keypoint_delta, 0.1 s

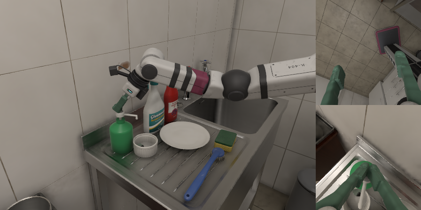R -133 330 659, -57 81 13, 21 0 98, 0. L 337 127 -59, -1 100 0, -10 0 99, 100. Camera 499, 0 44 90, 100 -1 0

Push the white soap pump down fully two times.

R497514501505505498505506498 L494500503501501499501500499
